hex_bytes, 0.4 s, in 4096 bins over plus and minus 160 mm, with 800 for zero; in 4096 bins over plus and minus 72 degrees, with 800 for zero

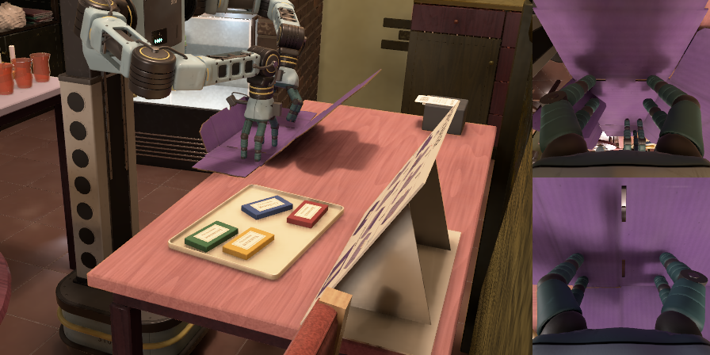R 3 571 1542, 0 100 0, 36 0 93, 99, tips 19 -57 131, 19 59 131, -19 58 131, -19 -58 131. L 51 553 1763, -13 94 -31, 93 0 -37, 66, tips 19 41 131, 19 -41 131, -19 -41 131, -19 41 131. Base. Camera 1366, 1 39 92, 100 -3 0

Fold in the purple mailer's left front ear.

8027FC8008008008002498007EE8098007F0805800800800800800800A7385A7028008008005BD8008248008007DE8008007D87FF800822800800800800
